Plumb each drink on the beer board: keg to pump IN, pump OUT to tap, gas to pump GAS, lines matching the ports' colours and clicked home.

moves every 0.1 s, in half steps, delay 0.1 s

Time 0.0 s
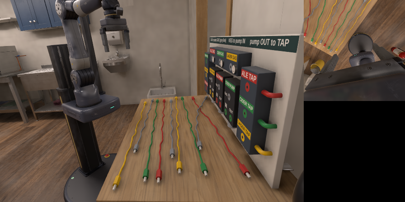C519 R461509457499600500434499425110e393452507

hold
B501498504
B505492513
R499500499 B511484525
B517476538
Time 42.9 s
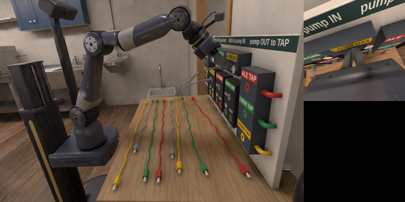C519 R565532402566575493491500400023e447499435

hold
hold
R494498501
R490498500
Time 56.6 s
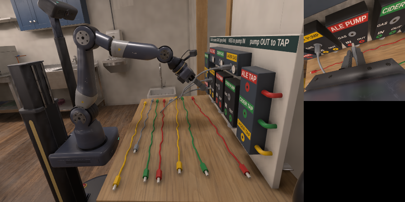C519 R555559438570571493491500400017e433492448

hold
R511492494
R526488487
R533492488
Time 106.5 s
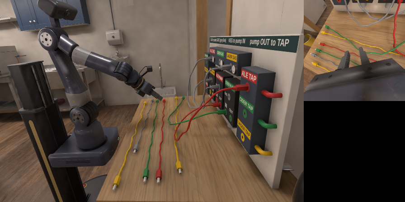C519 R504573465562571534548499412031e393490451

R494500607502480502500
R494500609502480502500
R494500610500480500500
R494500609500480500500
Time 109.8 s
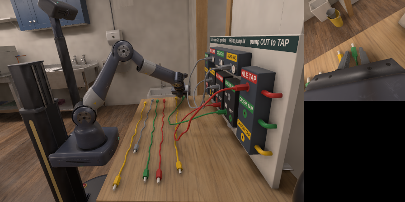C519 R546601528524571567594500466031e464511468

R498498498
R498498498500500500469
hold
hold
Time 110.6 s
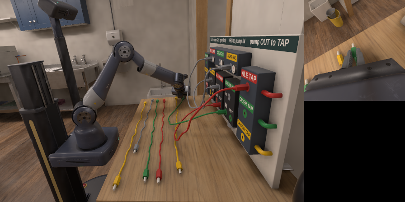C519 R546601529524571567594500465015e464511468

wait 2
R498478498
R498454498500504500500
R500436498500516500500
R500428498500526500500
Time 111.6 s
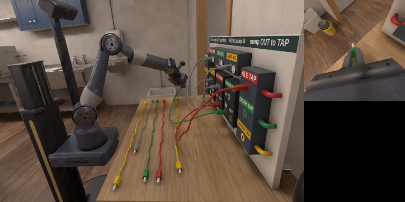C519 R546577528544571555578500438015e448500466

R505432483500536500500
R507432479500538500500
R506434477500538500500
R508436472500538500500
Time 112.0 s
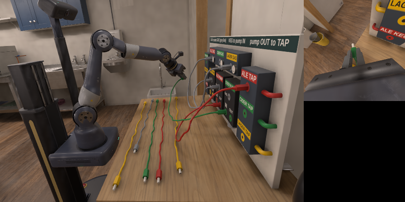C519 R548562524558571541558500419015e440496465

R509436472500538500500
R509436470500538500500
R509436470500538500500
R513440469500538500500
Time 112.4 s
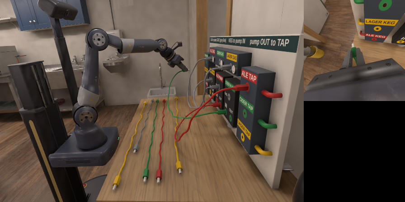C519 R550547517568571521530500405015e436495465

R519452468500536500500
R525462467500536500500
R533476466500536500500
R537486465500534500500
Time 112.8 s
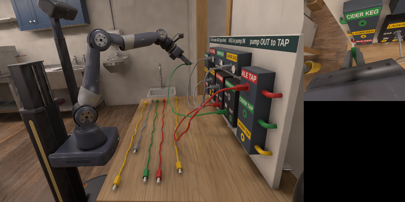C519 R556540511571571504506500400015e440497468

R534496472500526500500
R525498480500518500500
R510500488500510500500
R501498494
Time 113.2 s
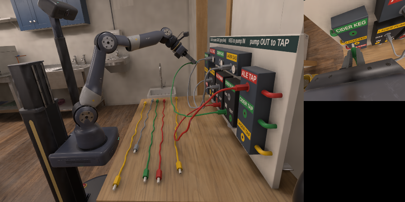C519 R561540507570571493491499400015e445499470

hold
hold
hold
R511494494502500500500
R524488488
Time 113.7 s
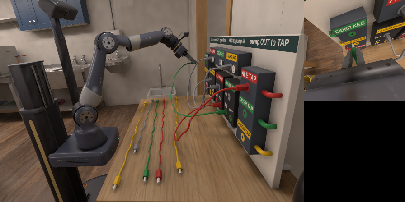C519 R562539507571571494491500400015e446500470

R528492487
R527496491
R526498496
R526498496
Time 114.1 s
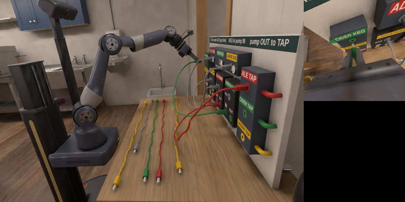C519 R568538505570571494491500400015e451503471

R524496496
R526494496
R532494499
R530494499501498496500
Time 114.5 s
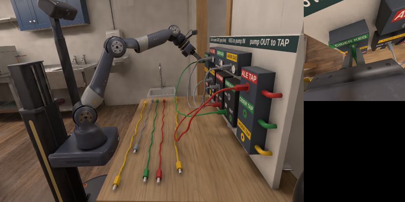C519 R572539504569572493490500400015e456506473

R528494499
hold
hold
R532494499
R536494500
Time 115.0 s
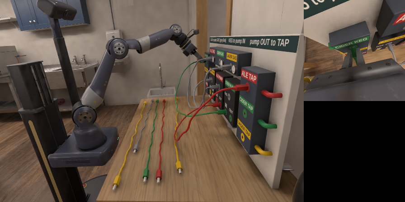C519 R573539504567574493490499401015e458508473

R538494500
hold
hold
hold
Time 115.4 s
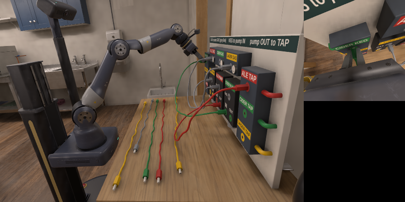C519 R574538504567574493490499401015e459509474

R536496498
R538496500
hold
R530496499
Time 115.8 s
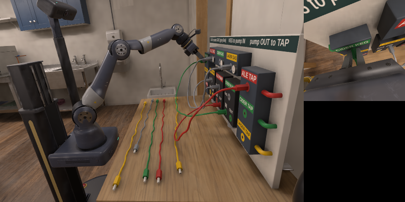C519 R575539504567574493490499400015e460509474

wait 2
R528496499
R520496501
R512496500
R502496500
R494496501
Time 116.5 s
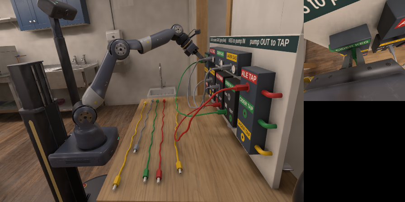C519 R575539504569572493491500400015e458507473

R494496501
hold
hold
R494496501502498500511
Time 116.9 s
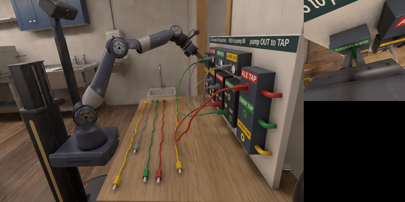C519 R575539504570571494491500400015e456506473

hold
R494496501500500500500
hold
R488496498
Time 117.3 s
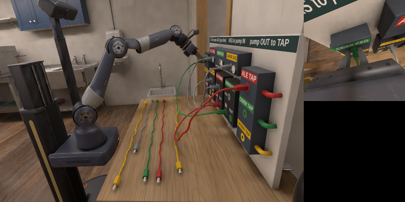C519 R574538504570571494491500400026e456506473

R469488499
R448476503500492500505
R428466504500482500500
R414462506500474500500
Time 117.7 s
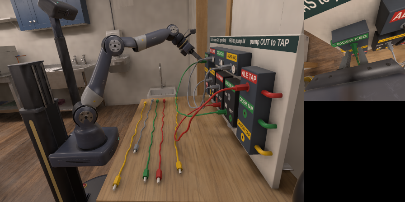C519 R566535505570571497495500400030e446500469

R408466509500468500500
R413482511500464500500
R423504513500464500500
R432528516500464500500
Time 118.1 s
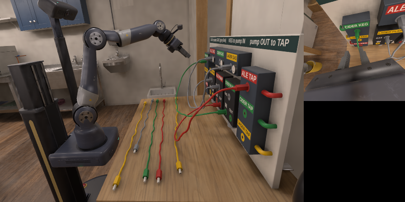C519 R547530508570570514520500402031e429492461

R437552521500464500500
R443570522502464500500
R445578523500464502500
R447578523500464500500
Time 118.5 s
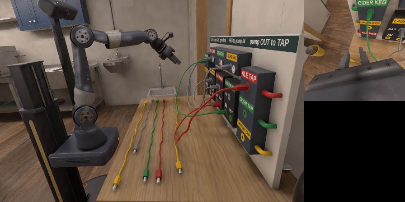C519 R534543513563570533546500411031e421490456

R445580523500464500500
R447578521500464500500
R445580523500462500500
R453576522500464500500
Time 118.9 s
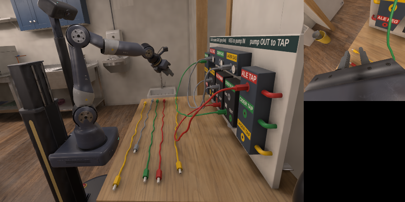C519 R521563519550570550571500429031e420490456

R461574521500464500500
R475570518500464500500
R493564517500464500500
R511558514500462500500
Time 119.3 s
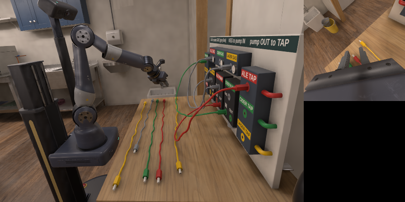C519 R515577523537571560585500448031e429492459

R528552509500462498500
R546548507500464498500
R561540504500466500500
R561530502500470500500
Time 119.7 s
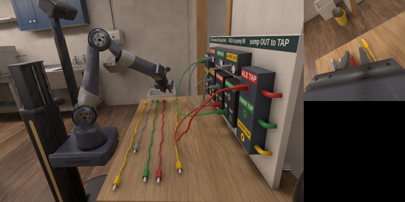C519 R525590525517571569597500476031e448499463

R547520500500478500500
R528512499500488500500
R512504498
hold
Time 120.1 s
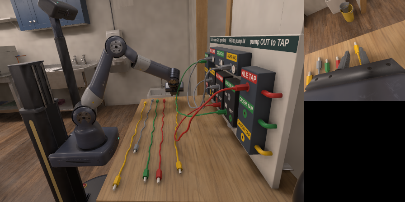C519 R532593525509571570599500487031e458505464

hold
hold
R501514508502498498500
R505528515502496498500
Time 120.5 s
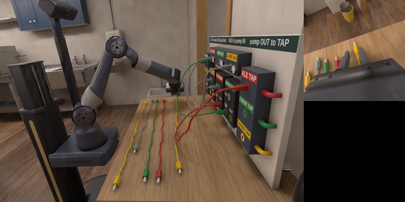C519 R532593525509571570599500487031e459506465

R505532517500496500500
R502528514
R501518508
hold
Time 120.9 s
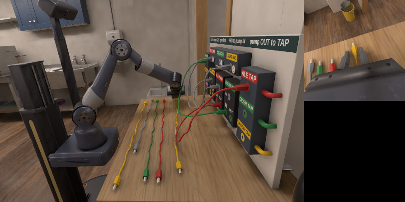C519 R533600529508570571599500489031e463509467

hold
R498498498500500500469
hold
hold
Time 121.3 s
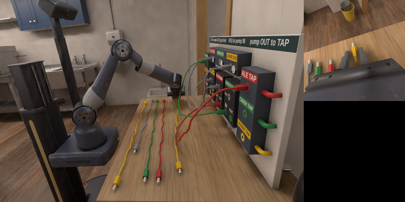C519 R533601529508570571599500489021e463509467

hold
hold
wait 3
R497476496
R493454495500504498500
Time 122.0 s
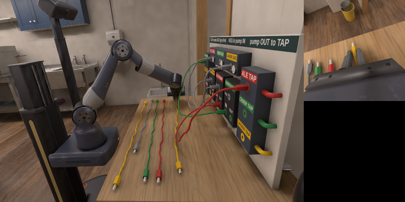C519 R533600529508570571599500489017e462509467

R479436485500516498500
R467430475500528500500
R460428466500534502500
R460432464500536502500
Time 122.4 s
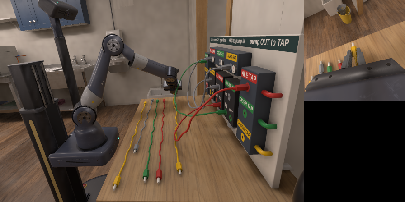C519 R527585525521570568596499471017e446498463

R463432462500538500500
R467432459500538500500
R474434454500538500500
R481436448500538500500
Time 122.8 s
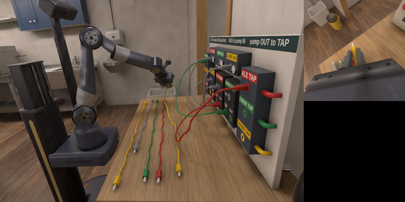C519 R520570516540570559583499445017e425491456

R489438445500538500500
R494438442500538502500
R502444439500536502500
R510450438500536500500
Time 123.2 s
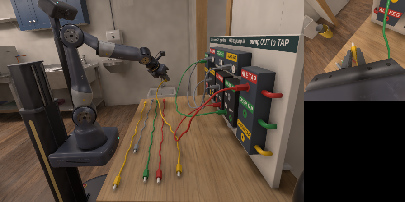C519 R519558505553570548567500426017e410489451

R518460436500538500500
R526470437500540500500
R534482439500538500500
R542492438500538500500
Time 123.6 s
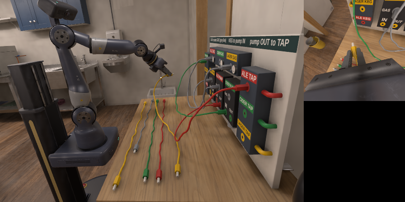C519 R525550490565570529540500409017e407489450

R552504436500538502500
R559512439500538500500
R563522439500538500500
R567532438500536500500
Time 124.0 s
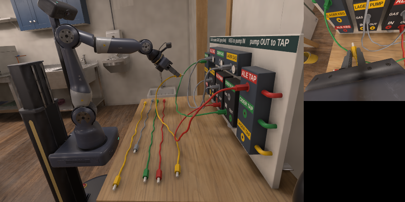C519 R537552476570570509513500401017e416489452

R568550444500532500500
R566566457500526500500
R561578467500520500500
R551580477500512498500
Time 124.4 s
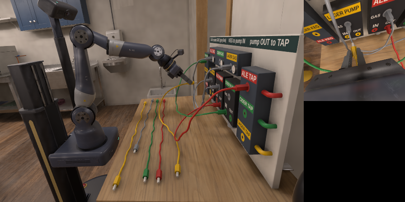C519 R550564467571571496494500400017e433492455

R536566488
R524546496
R510522498
hold
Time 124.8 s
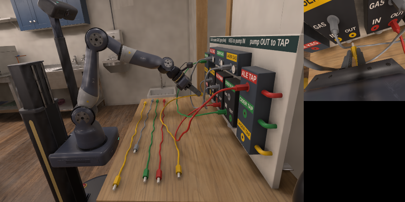C519 R558576465571570493491500400017e442496456

hold
hold
hold
R513496494500500502500
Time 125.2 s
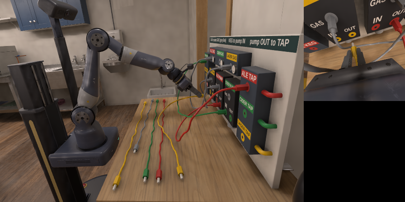C519 R557577465571570493491500400017e442496456

R526492487
R531494489
R527498493
R528498495
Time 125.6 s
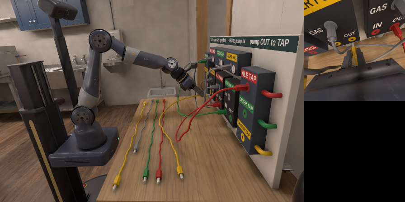C519 R563576463570571493491500400017e446498456

R528498497
R528498497
R530498497
R532498497
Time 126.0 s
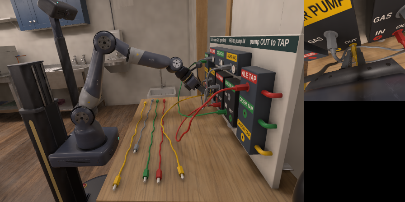C519 R567576462569572493491499400017e450500456

R540498497
R538498498
hold
hold
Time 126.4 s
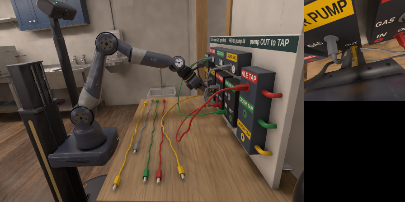C519 R569576462568573493491499400017e452501456

R532498497
hold
R534498496
R538498498
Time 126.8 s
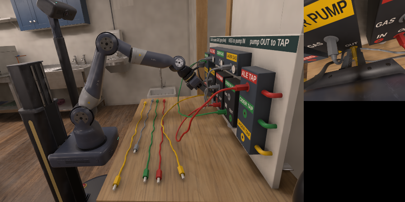C519 R569576462568573493491499400017e452501456

R538498498
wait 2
R536498496
R532498497501502494500
R514498498501502496500
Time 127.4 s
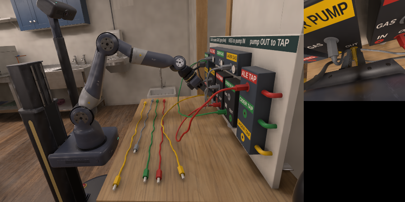C519 R569576462568573493491499400017e453501456

R500498500500500500500
R496498501
R498498498500502500510
R500500498502502500507
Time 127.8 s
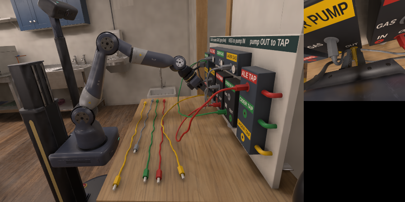C519 R569576462568573493492499400017e452500456

hold
hold
R500498502500500502500
R498498502
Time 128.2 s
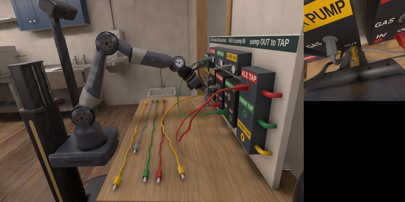C519 R569576462568573493491499400023e451500456

R496498503
R494498501
R494498501
R496498499
